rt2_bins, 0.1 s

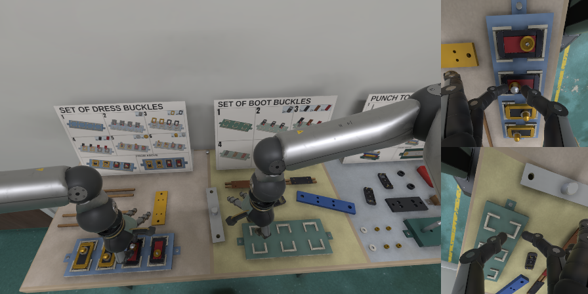R 373 -117 80, 1 1 -100, 89 46 1, 24, tips 0 -22 145, 23 102 129, 0 20 146, -23 98 133. L 341 251 46, 1 0 -100, -99 10 -1, 20, tips 0 20 145, 23 -95 135, 0 -18 147, -23 -102 129. Base. Head -3 49. Camera 133 -3 716, 66 -3 -75, -5 -100 0

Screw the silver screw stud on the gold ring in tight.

0 128 128 128 128 128 128 206 128 128 128 128 128 128 128 128 128 128 128 128 128 129 128 128 128 126 231 128 126 128 128 128 128 128 130 128 128 128 128 128 128 128 128 128
